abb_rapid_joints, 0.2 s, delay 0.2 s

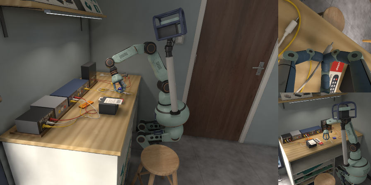R joints -22 10 95 21 85 -74, 339 234 55, -49 28 -82, 8 96 28, 1, tips 0 -11 132, 5 2 130, -7 6 133. Torso joints 18. Base. Camera 155 1435 569, 4 -92 -39, -99 -7 7
MoveAbsJ [-21.6,9.5,95.2,21.4,85.1,-74.2], vmax, fine, tool0;
g_MoveTo 1.0;
Set_thumb [0.0,-11.1,132.5];
Set_index [5.2,1.5,130.0];
Set_middle [-6.9,5.9,133.5];
Set_torso [17.9];
Set_base [0.0,0.0,0.0];

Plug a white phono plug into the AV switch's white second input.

MoveAbsJ [-16.9,5.7,97.2,33.0,74.3,-53.7], vmax, fine, tool0;
g_MoveTo 0.0;
Set_thumb [0.0,1.2,124.4];
Set_index [-6.7,-3.5,120.9];
Set_middle [9.5,-5.1,118.7];
Set_base [-0.1,0.0,0.0];
